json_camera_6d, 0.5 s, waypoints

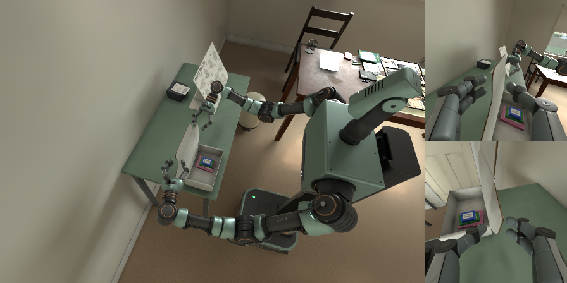R -74 -88 1158, -41 90 12, -88 -43 21, 32, tips 0 -25 145, 12 24 146, -12 25 146. L -162 97 921, 5 -76 65, 100 -1 -10, 33, tips 0 26 146, 12 -24 147, -12 -24 146. Base. Camera 1906, 5 -53 -84
{"right": {"position": [-0.074, -0.088, 1.158], "rotation": [-0.244, 0.016, -0.970, -0.879, -0.427, 0.214], "gripper": 0.032, "thumb": [0.000, -0.025, 0.145], "index": [0.012, 0.024, 0.146], "middle": [-0.012, 0.025, 0.146]}, "left": {"position": [-0.162, 0.097, 0.921], "rotation": [-0.082, -0.650, -0.756, 0.995, -0.014, -0.096], "gripper": 0.033, "thumb": [0.000, 0.026, 0.146], "index": [0.012, -0.024, 0.147], "middle": [-0.012, -0.024, 0.146]}, "base": [0.000, 0.000, 0.000]}

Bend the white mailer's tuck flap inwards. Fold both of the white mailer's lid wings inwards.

{"right": {"position": [-0.080, -0.076, 1.161], "rotation": [-0.244, 0.017, -0.970, -0.878, -0.429, 0.214], "gripper": 0.032, "thumb": [0.000, -0.025, 0.145], "index": [0.012, 0.024, 0.146], "middle": [-0.012, 0.025, 0.146]}, "left": {"position": [-0.160, 0.072, 0.942], "rotation": [-0.072, -0.650, -0.756, 0.996, -0.008, -0.087], "gripper": 0.033, "thumb": [0.000, 0.026, 0.146], "index": [0.012, -0.024, 0.147], "middle": [-0.012, -0.025, 0.147]}, "base": [0.000, 0.000, 0.000]}
